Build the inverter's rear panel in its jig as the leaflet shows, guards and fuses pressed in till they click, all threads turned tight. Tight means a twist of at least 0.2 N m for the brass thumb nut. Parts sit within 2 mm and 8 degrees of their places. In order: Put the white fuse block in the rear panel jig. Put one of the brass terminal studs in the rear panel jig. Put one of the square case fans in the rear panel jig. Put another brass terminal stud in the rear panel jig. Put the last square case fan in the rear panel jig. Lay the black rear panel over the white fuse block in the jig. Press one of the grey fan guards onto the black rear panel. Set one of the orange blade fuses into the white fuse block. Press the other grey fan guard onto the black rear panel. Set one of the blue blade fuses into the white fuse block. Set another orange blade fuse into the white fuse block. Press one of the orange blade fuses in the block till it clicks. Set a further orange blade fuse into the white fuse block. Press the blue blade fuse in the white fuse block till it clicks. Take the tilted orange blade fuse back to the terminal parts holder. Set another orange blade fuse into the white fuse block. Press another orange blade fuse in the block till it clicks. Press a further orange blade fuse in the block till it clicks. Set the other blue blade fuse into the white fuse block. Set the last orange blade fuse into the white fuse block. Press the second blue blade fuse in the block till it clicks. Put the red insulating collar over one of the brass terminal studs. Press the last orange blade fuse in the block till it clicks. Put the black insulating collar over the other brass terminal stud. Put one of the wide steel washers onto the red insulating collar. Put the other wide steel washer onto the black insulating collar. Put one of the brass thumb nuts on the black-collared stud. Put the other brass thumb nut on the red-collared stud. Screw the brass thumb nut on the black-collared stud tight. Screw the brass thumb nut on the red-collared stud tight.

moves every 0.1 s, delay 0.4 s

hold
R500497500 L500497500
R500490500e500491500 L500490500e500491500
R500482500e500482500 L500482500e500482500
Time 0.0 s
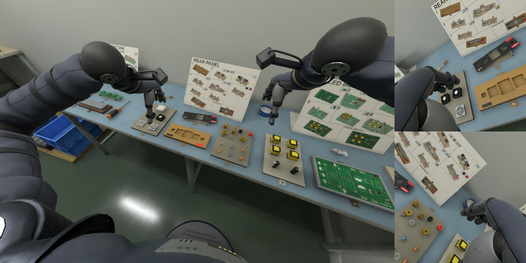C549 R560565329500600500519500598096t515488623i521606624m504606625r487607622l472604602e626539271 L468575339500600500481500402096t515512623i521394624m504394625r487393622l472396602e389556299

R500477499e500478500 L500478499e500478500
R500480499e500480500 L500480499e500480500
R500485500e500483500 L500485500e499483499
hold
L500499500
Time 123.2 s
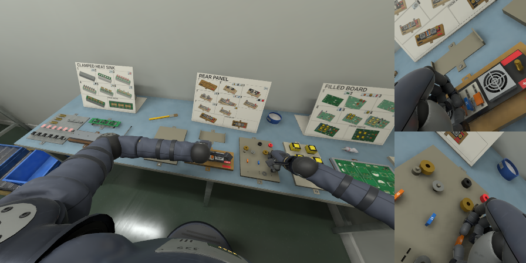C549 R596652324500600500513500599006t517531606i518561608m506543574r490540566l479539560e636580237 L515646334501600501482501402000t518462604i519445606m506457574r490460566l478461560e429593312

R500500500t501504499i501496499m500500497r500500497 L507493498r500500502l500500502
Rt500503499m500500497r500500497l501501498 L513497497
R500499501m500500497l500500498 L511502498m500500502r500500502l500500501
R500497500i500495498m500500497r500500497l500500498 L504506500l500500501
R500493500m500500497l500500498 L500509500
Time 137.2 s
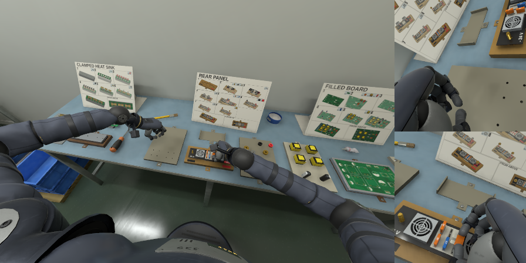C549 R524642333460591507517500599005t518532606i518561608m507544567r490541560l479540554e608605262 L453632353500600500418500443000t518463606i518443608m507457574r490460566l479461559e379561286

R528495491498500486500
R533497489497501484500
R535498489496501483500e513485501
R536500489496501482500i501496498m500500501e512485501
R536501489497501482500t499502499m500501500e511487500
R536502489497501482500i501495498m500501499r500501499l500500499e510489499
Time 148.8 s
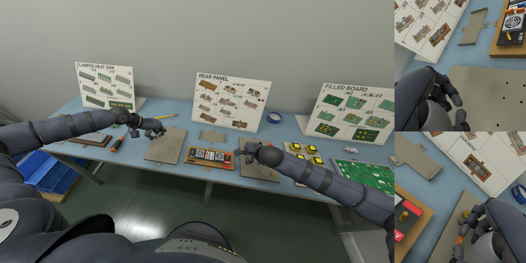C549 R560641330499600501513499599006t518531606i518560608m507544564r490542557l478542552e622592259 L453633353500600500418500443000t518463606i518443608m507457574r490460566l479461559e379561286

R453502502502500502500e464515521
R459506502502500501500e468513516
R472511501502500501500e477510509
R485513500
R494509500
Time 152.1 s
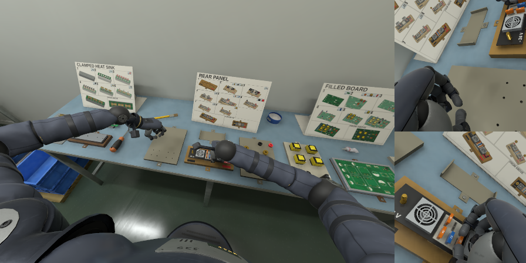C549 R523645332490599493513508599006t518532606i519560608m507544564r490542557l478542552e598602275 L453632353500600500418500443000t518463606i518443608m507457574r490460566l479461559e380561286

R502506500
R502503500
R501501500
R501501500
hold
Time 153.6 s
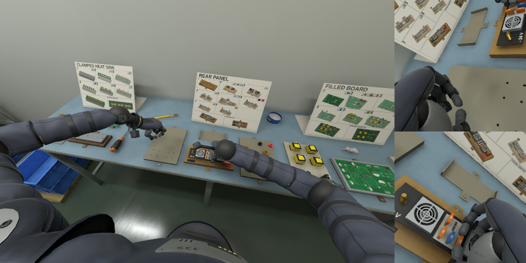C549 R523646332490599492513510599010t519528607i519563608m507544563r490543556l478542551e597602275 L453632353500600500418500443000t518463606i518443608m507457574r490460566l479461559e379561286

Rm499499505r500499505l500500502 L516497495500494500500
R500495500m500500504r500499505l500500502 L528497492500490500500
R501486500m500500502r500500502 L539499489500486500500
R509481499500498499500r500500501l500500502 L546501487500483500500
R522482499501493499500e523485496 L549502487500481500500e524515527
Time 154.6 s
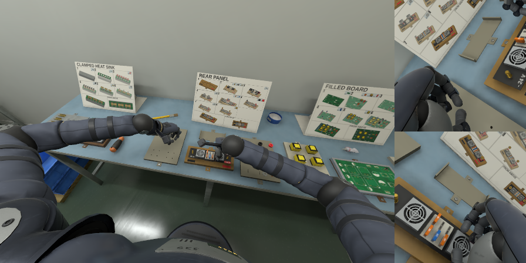C549 R532638331492599492505509600014t518526607i518567608m506543574r490540566l479539558e607596273 L480633345500600499441499419000t518463606i518443608m507457574r490460566l479461559e391568299

R551493497502483499500 L546510487500483500500
R551494497503483499500 L538511489500485500500
R552496496503483499500 L527512492501489500500
R550497496503484499500 L515510495501494500500
R546498496503484499500 L506505498
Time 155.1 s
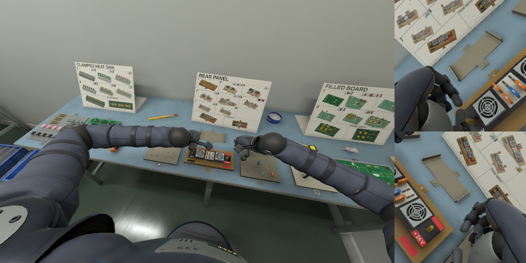C549 R558633330497600494474505597014t518526607i518567608m506543574r490540566l479539559e628583256 L506637338500600499472500404000t518463606i518443608m507457574r490460566l479461559e417583312

R538500497502487500500
R529502498501490500500
R518503499501494500500
R508502500
R501501500500499500500
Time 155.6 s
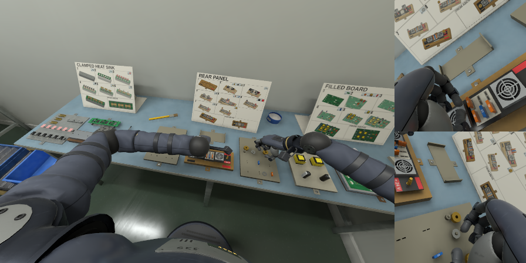C549 R584632328500600499448500586014t518526607i518567608m506543574r490540566l479539559e638573241 L514640336500600500482500402000t518463606i518443608m507457574r490460566l479461559e428589314

hold
hold
L504505505
L508509509
L506510506
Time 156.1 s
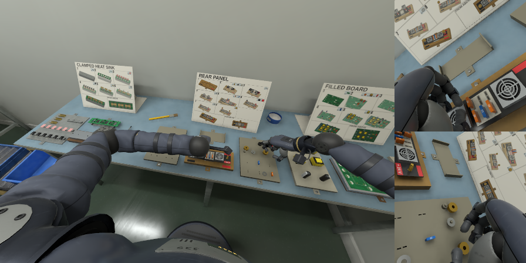C549 R588633328499600500443499582014t518526607i518567608m506543574r490540566l479539559e638572239 L514640336500600500482500402000t518463606i518443608m507457574r490460566l479461559e428589314

L502508502
L500509500500500500500e502500500
L499510500
L499512500
L499514500i500500501
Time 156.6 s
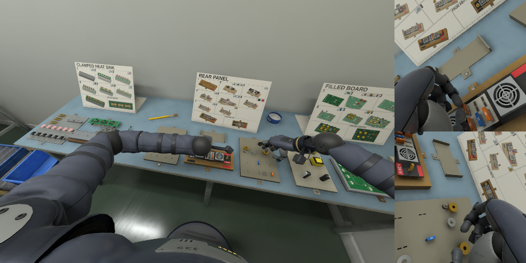C549 R588633328499600500443500582014t518526607i518567608m506543574r490540566l479539559e638572239 L516644338500600500482500402000t518463606i518443608m507457574r490460566l479461559e430590314

Lt500501501i500501500
Lt500498500i500502500m500500497r500500498l500500498
L498503499r500500497
L498496499m500500497l501500497
L499491500m500500497r500500497
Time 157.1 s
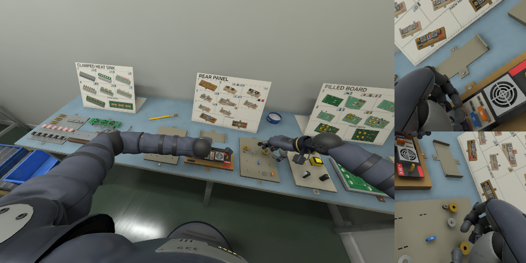C549 R588633328500600500443499582014t518526607i518567608m506543574r490540566l479539559e638572239 L516646339501600501482501402000t518462604i519445606m507457574r490460566l479461559e430591314

L501489498t500502502i500497502m499500502r500500502l500500502
L511493486m499501503l500500502
L521498475
L517503481m500500502r500500502l500500501
L507506493e508502501
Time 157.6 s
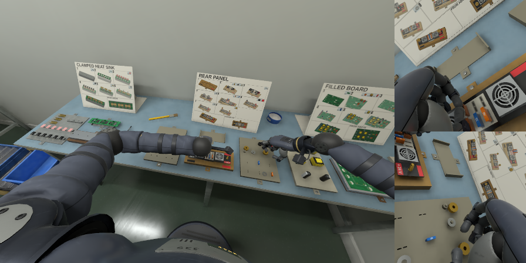C549 R588633328499600500443500582014t518526607i518567608m506543574r490540566l479539559e638572239 L516644338500600500482500402000t518461605i519446607m507457570r490460563l479461557e430590314

L500509499m500499501
L499510500
L499512500i499500501
L499514500t500501501
L498513500t500501501i499500501r500500499
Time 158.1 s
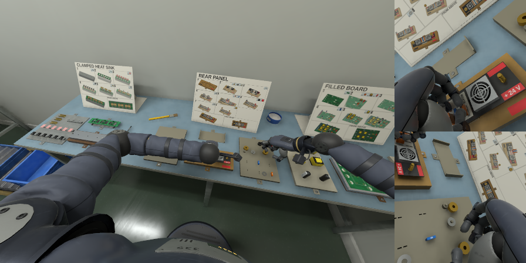C549 R588633328500600500443500582014t518526607i518567608m506543574r490540566l479539559e638572239 L522645332500600501482501402000t518462606i519444607m506457574r490460566l479461559e437592314

L498509500t500498500i500501500m500500497r500500497l500500498
L497503500i500501500
L498496500m500500497r500500497l501500497
L499491500i500501501m500500497r500500497
L498489501t500503502i500498502m500500502r500500502l500500502
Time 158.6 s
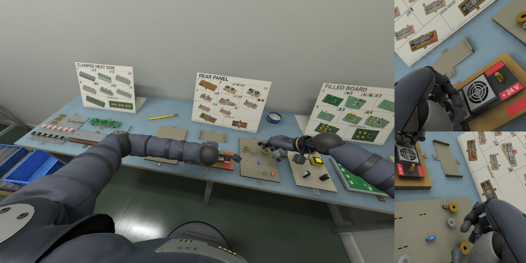C549 R588633328500600500443499582014t518526607i518567608m506543574r490540566l479539559e638572239 L523646332501600501482501402000t518461604i519445606m506457573r491460565l479461559e437593314

L490489505m500501503r499499504
L481490509i499498501
L479493511m500500502l500500501e479489501
L483497509
L490499505m500499501
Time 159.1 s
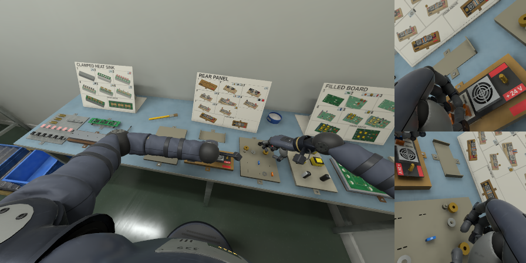C549 R588633328499600500443499582014t518526607i518567608m506543574r490540566l479539559e638572239 L520642332500600500482500402000t518462606i519444607m506457572r490460565l479461558e435591315

hold
hold
hold
R498503500500507499500 L491494503500503500500
R496506499500514499500 L480489506500507500500
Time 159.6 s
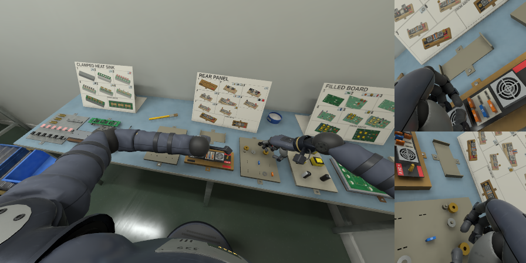C549 R588632328499600500443500582014t518526607i518567608m506543574r490540566l479539559e638572239 L513640336500600500482500402000t518463607i519443608m506457574r490459566l478461559e427588314

R494507498500517500500e499502500 L467487509500512500500
R493507498500518500500e499503501 L458489511500516500500
R493508499500518500500 L452490513500517500500
R494510499500518500500 L451492513499518500500
R495510499500518500500 L451493513499519500500e451470471
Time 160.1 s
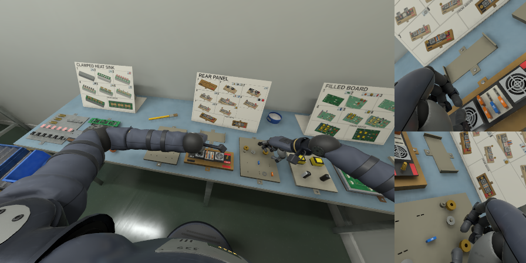C549 R587635328500600500457500590014t518526607i518567608m506543574r490540566l479539559e638572238 L506637338500600500472500404000t518463607i518443608m506457574r490459566l478461559e417583313

R495511499500517500500 L451494514500519500500e457470470
R495512499500517500500 L450496514500518500500
R495514499500517500500 L451497513499518500500
R496515500500515500500 L453498513500518499500
R496516500500512500500 L456499512500517499500
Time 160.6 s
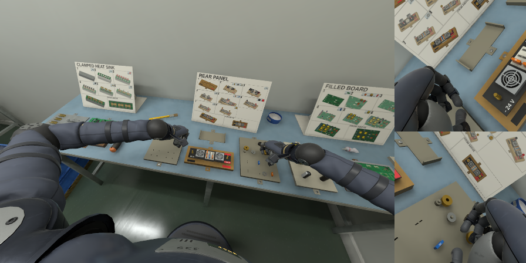C549 R584640327500600500489500599014t518526607i518567608m506543574r490540566l479539559e636578240 L480632345499600500442500419000t518463607i518443608m506457574r490459566l478461559e391569299

R498511500500507499500 L465501510500513500500
L476503507500509500500
L488503503500505500500
L496501501
hold
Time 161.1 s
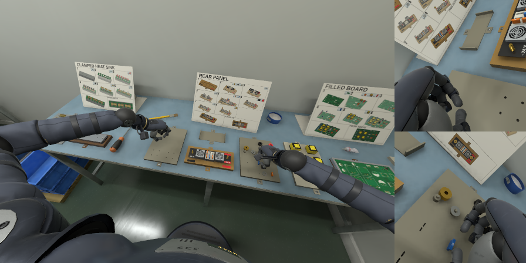C549 R582647327500600500513500599014t518526607i518567608m506543574r490540566l479539559e633585243 L456632352500600500421500439000t518463607i518443608m506457574r490459566l478461559e380561287

hold
R500503500
R500507500
R500510500
R500509500
R500507500
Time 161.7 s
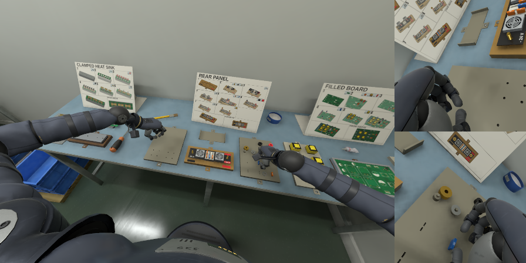C549 R582648327500600500513500599014t518526607i518567608m506543574r490540566l479539559e632586243 L453632353500600500418500443000t518463607i518443608m506457574r490459566l478461559e379561286

R500506499
hold
R500501500
hold
Rt500505500i500495500
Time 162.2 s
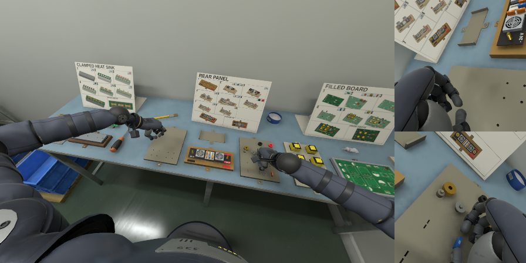C549 R582652327500600500513500599014t518526607i518567608m506543574r490540566l479539559e631587243 L453632353500600500418500443000t518463607i518443608m506457574r490459566l478461559e379561286

hold
Ri500495500
Rt500502500i501495500
Ri501495500
Rt500498499i500499499
Rt500501498i500498498m500500499r500500499l500500499
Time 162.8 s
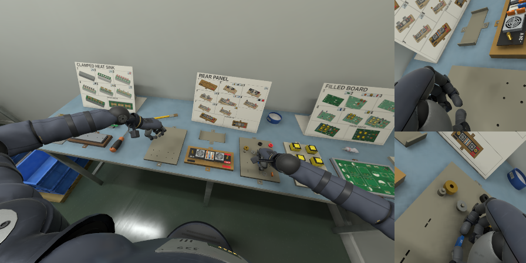C549 R582652327500600500513500599008t518530607i518563608m506543574r490540566l479539559e631588243 L453632353500600500418500443000t518463607i518443608m506457574r490459566l478461559e379561286

Rt500503498i500498498m500500497r500500497l500500497
R500499500t500504499i500496499
R500497500m500500497r500500497l501500497
R500494500t501503498i501495498m500500497r500500497l501501498
R500491500m500500497l500501498
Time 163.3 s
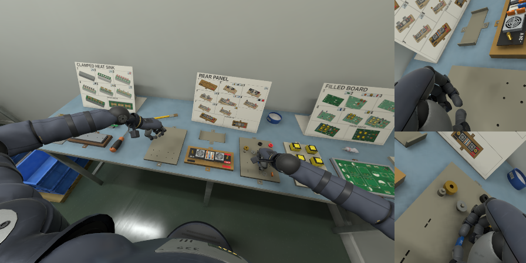C549 R582652327500600500513500599006t518531606i518560607m506543573r490540564l479539558e631588243 L453632353500600500418500443000t518463607i518443608m506457574r490459566l478461559e379561286

R500490500t500503498m500500497r500500497l500501498
R500489499
R500492499m500500497r500501498l500501498
R500496500
hold
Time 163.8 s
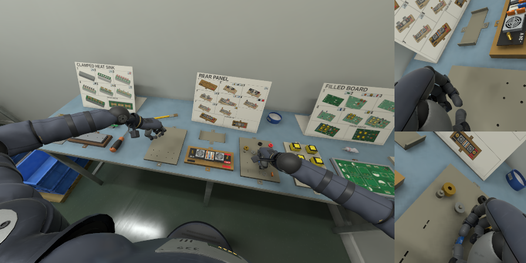C549 R582649327500600500513500599005t519531607i518560608m506543568r491540560l479540554e632586243 L453632353500600500418500443000t518463607i518443608m506457574r490459566l478461559e379561286

Rm500501499r499501499
hold
R494497501
R484491503500500501500
R471488505501500501500
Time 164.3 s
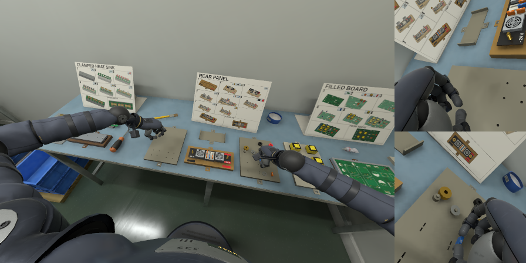C549 R582647327500600500513500599006t518532607i518560608m506544564r490541558l479541552e632585242 L453632353500600500418500443000t518463607i518443608m506457574r490459566l478461559e379561286

R458488507e484512527
R449490509501500500500e477516534
R445491510502500501500e471519535
R444493510502500501500e466520535
R444494510502499501500e462518535
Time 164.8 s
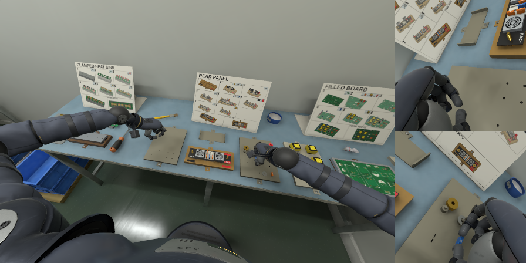C549 R570642329499600501513499599006t518532607i518560608m506544564r490542558l479541552e628589250 L453632353500600500418500443000t518463607i518443608m506457574r490459566l478461559e379561286

R443496510e459516533
R444497510502500501500e456514531
R447499509e458511526
R454502507501500501500e462509521
R467507505
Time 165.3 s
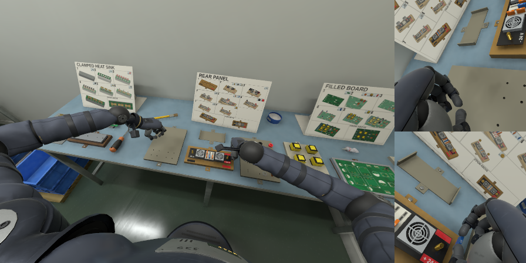C549 R540639334498600504512496599006t518532607i518560608m506544564r490542558l479541552e610599268 L453632353500600500418500443000t518463607i518443608m506457574r490459566l478461559e379561286

R485514502501500500500
R496514500
R500508499
hold
hold
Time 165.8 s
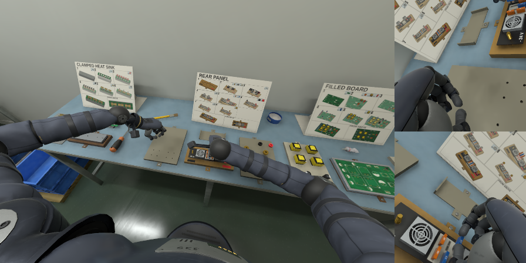C549 R520643338497600506512495599006t518532607i518560608m506544564r490542558l479541552e593603277 L453632353500600500418500443000t518463607i518443608m506457574r490459566l478461559e380561286

hold
hold
hold
hold
R501501500500499500500
